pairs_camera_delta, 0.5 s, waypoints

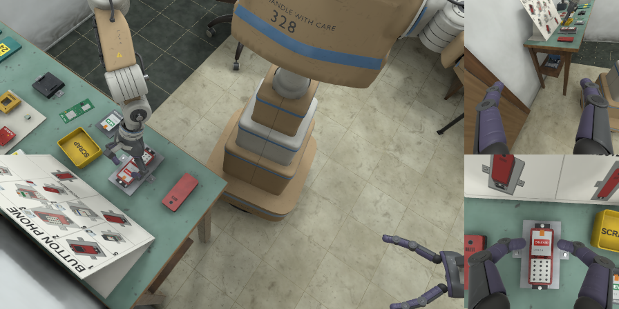R -305 46 936, -32 68 66, -81 -55 19, 47, tips 0 -32 130, 0 32 131. L 354 258 722, -92 10 39, 14 -83 54, 126, tips 0 75 146, 0 -74 147. Base. Camera 951, 7 -41 -91

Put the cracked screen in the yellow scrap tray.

R: position x=-2 y=+1 z=+5 rotation rx=-0.3 ry=+0.0 rz=-0.1 grip=-1 thumb thumb_x=+0 thumb_y=+0 thumb_z=+1 index index_x=+0 index_y=+0 index_z=+0 | L: position x=+0 y=+0 z=+0 rotation rx=-0.1 ry=+0.0 rz=+0.0 | base forward=+0 left=+0 turn_left=+0.0
